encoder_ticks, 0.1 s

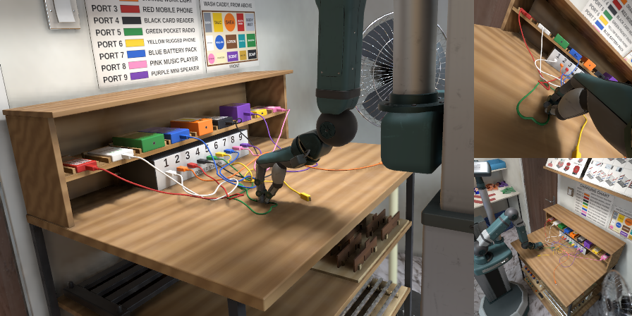R joints -87 51 125 -49 7, 67 519 795, -6 29 -96, 15 95 27, 0, tips 15 44 124, 23 50 125, 6 49 124. Torso joints 645. Base. Camera -647 7 1117, 75 61 -25, 61 -79 -8
1057,2629,3469,1489,2133,0,15,44,124,23,50,125,6,49,124,645,0,0,2048

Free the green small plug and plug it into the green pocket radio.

1050,2626,3488,1472,2134,1,16,55,120,22,44,123,6,46,122,645,0,0,2048
